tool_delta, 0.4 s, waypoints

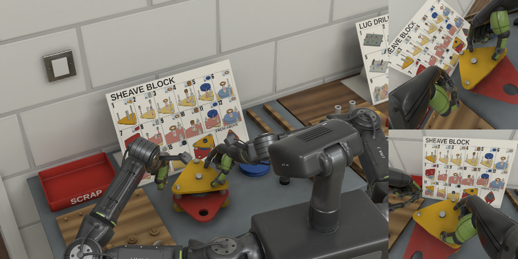R -1 1083 1234, -55 82 -14, -31 -4 95, 44, tips 23 7 124, 15 89 124, 6 43 74, -10 40 66, -22 39 59. L -137 1072 1189, 0 100 0, -13 0 -99, 4, tips 18 -32 106, 18 -60 108, 6 -44 65, -10 -40 58, -21 -40 52. Base. Camera 1178, -3 60 80, 100 5 0

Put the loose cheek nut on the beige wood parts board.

R489497516505497503499t494499500i496496500m500500500r500500500l500500500 L449513520500500466496t500495498i501507497m500499498r499499499l500500500 B500500500
